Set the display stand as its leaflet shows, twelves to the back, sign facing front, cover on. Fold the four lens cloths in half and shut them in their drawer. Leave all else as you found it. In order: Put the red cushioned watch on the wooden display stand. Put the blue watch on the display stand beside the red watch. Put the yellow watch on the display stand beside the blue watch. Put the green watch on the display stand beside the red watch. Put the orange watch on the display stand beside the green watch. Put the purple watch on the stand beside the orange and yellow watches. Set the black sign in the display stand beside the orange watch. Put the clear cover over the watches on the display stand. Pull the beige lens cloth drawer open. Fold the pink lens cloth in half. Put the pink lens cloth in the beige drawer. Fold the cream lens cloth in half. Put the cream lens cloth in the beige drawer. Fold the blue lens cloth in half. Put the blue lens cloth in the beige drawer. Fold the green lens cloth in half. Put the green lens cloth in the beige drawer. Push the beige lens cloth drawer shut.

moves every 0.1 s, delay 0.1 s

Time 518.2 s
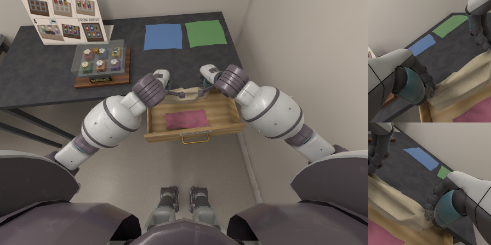C566 R527651364496599515474485595000t522553651i529571654m506569652e630628269 L480651357499599515506515401000t522447651i530432653m506432653e392638260 E500566

R498521494504500501500 L497521494504500500500
R498517495503500501500 L498518495503500500500
R499510497 L499511496502500500500
R500505498 L500505498
L500501500
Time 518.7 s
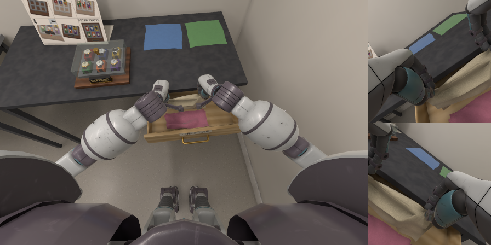C566 R526660361495598520474480594000t522553651i529571654m506569652e630631261 L479660354499598520506520402000t522447651i530432653m506432653e389638251 E500566

R500501500
hold
R500500500501500500500
hold
hold
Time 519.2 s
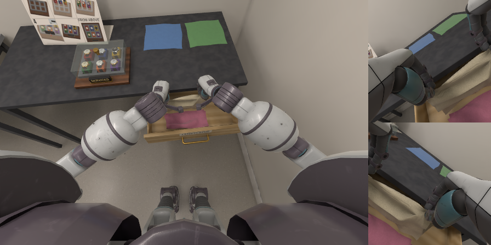C566 R526661360494598520474479594000t522553651i529571654m506569652e630631261 L479661354499598521506521402000t522447651i530432653m506432653e388638251 E500566

hold
hold
R501501500
L500501500
hold
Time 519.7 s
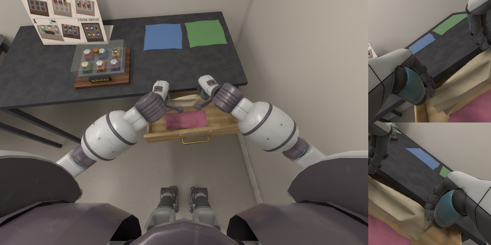C566 R526661360494598520474479594000t522553651i529571654m506569652e630631260 L479661354499598521506521402000t522447651i530432653m506432653e388638251 E500566

hold
hold
hold
hold
hold
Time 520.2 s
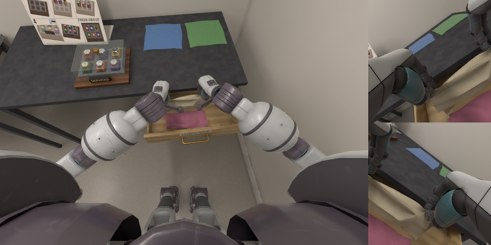C566 R526661360494598520474479594000t522553651i529571654m506569652e630631260 L479661354499598521506521402000t522447651i530432653m506432653e388638251 E500566

hold
hold
hold
hold
hold
R501501497499500500500 L501500497
